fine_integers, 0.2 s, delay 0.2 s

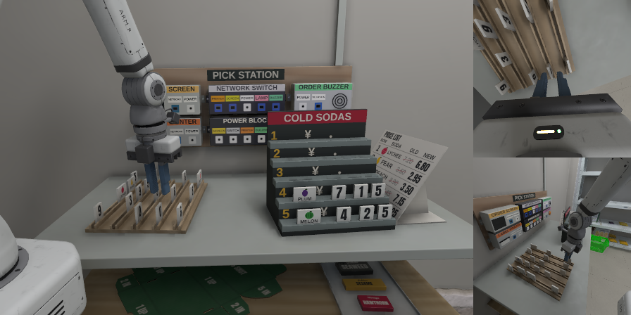R 425 -127 97, 11 -2 -99, -17 -99 1, 19. Camera -226 -404 337, 96 15 -24, 15 -99 -1
42505,-12651,9748,31106,-2618,1803,1921

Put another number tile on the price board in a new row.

41904,-7495,8277,31383,1140,2273,1921
